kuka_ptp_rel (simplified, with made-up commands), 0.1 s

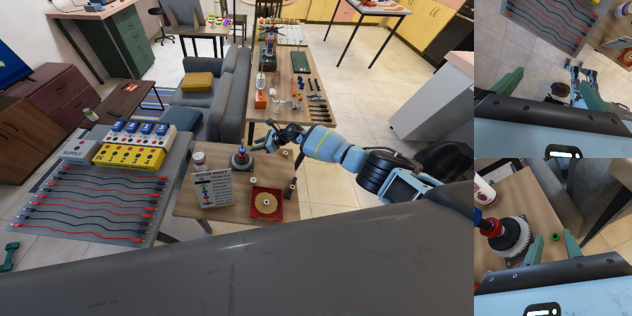R joints 77 32 -74 55 -67 36 -66, 647 -183 48, 38 63 -67, 85 -52 0, 39. L joints 43 118 7 117 126 -100 27, 309 430 510, 0 0 -100, 0 -100 0, 110. Torso joints 433. Base. Head -9 55. Camera 171 -12 652, 56 -9 -82, -16 -99 0

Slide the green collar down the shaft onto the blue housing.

R: PTP_REL {A1 -0.11, A2 -0.56, A3 0.23, A4 -0.92, A5 0.21, A6 0.16, A7 -0.63}
